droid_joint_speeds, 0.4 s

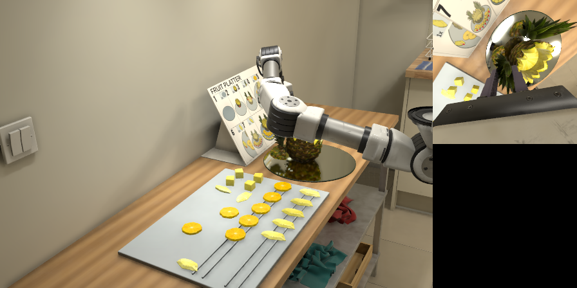R joints -18 101 80 80 73 97 -31, 755 -249 161, -8 -11 -99, -56 -82 14, 30. Torso joints 610. Base. Camera 128 1129 718, 50 -78 -39, -85 -52 -4

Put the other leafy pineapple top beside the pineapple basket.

[0.01, -0.07, 0.06, 0.03, 0.05, -0.06, 0.03, 0.75, 0.000, 0.000, 0.000, 0.000]
